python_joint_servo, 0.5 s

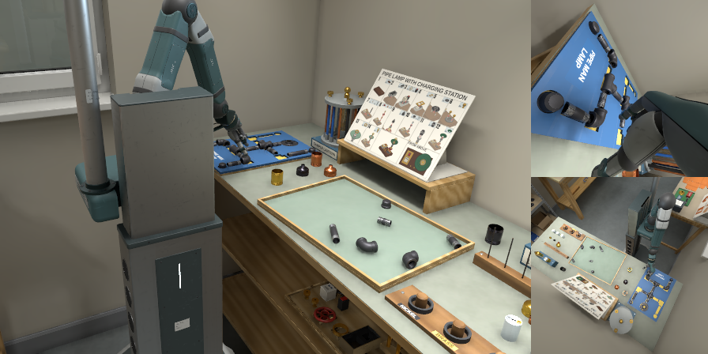R joints 63 20 140 -26 -45, 254 -414 88, -25 -45 -86, 87 -48 0, 59, tips 15 -5 124, 15 94 127, 6 44 74. Torso joints 664. Base. Camera -1260 369 743, 79 -45 -41, -49 -87 3
arm.servo_j([1.107, 0.346, 2.438, -0.461, -0.787])
arm.gripper.move(0.059)
arm.move_thumb(0.015, -0.005, 0.124)
arm.move_index(0.015, 0.094, 0.127)
arm.move_middle(0.006, 0.044, 0.074)
torso.move(0.664)
base.move(0.000, 0.000, 0.000)

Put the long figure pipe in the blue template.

arm.move_index(0.016, 0.098, 0.125)
base.move(-0.070, 0.000, 0.000)
